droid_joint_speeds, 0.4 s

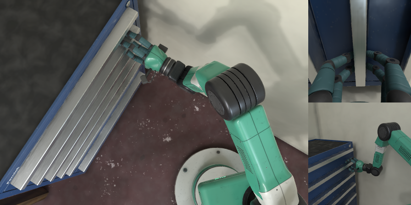R joints -16 53 112 -29 -77 7, 668 301 78, 71 70 1, -1 -1 100, 20, tips 18 -15 144, 18 22 145, -18 22 145, -18 -8 143. Torso joints 592. Camera 298 293 964, 17 -4 -99, -24 -97 0

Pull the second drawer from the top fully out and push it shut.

[0.14, -0.08, 0.33, -0.15, -0.22, -0.10, 0.43, 0.000, -0.033, 0.004, 0.000, 0.021, 0.003, 0.000, 0.020, 0.003, 0.000, -0.041, 0.005, 0.000]
